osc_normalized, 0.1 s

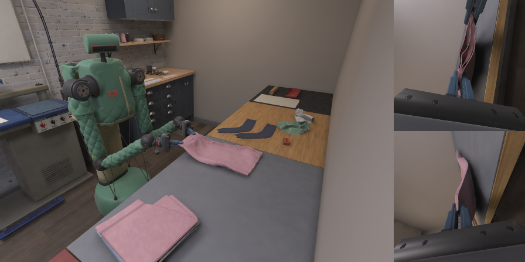R 750 -65 69, 89 45 -5, -6 0 -100, 7. L 749 77 68, 89 -45 -6, -7 0 -100, 7. Base. Camera 1404 -951 709, -47 76 -45, 85 52 0

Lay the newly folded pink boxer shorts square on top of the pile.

[0.031, -0.001, 0.092, -0.001, 0.043, 0.002, 0.87, 0.033, 0.001, 0.088, 0.001, 0.041, -0.001, 0.87, 0.000, 0.000, 0.000]
